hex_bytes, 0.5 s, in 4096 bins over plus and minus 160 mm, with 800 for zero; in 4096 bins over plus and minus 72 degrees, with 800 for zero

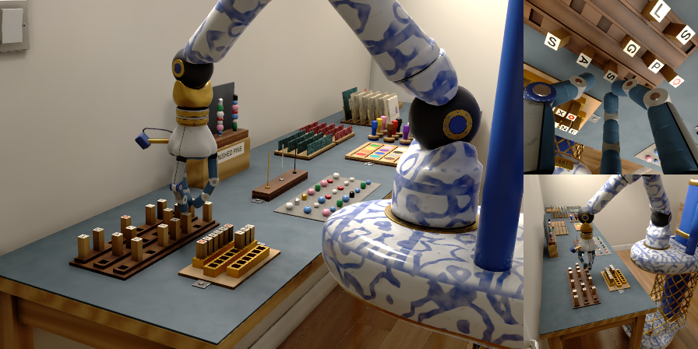R -119 404 1188, 0 100 -1, 40 1 92, 16, tips 0 -28 147, 8 5 147, -8 5 147. Base. Camera 482, 1 28 96, 100 -4 0

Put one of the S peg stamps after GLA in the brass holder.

8498248288017F785DE35800800800800800800800800800800800800
